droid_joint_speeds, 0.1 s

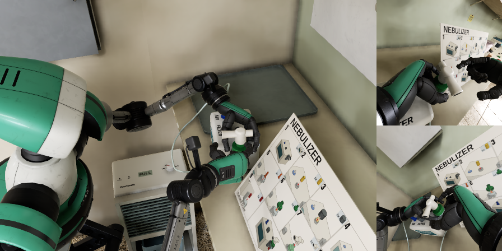R joints 76 34 -60 119 42 -44 113, 512 118 197, -1 95 -31, 100 0 -1, 44, tips 15 7 124, 15 87 125, 7 44 74, -10 40 66, -21 39 60. L joints 40 45 -4 114 80 -72 46, 540 172 141, -3 -80 -60, -100 4 1, 38, tips 15 -10 124, 15 -83 125, 7 -44 77, -10 -41 66, -21 -40 59. Torso joints 173. Base. Camera 487 -606 867, -9 77 -64, 100 6 -7

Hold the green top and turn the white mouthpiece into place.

[0.00, 0.00, 0.00, 0.00, 0.00, 0.00, 0.00, 0.55, 0.000, 0.000, 0.000, 0.000, 0.000, 0.000, 0.000, 0.000, 0.000, 0.000, 0.000, 0.000, 0.000, 0.000, 0.000, 0.00, 0.00, 0.00, 0.00, 0.00, 0.00, 0.00, 0.59, 0.000, 0.000, 0.000, 0.000, 0.000, 0.000, 0.000, 0.000, 0.000, 0.000, 0.000, 0.000, 0.000, 0.000, 0.000, 0.000, 0.000, 0.000, 0.00]
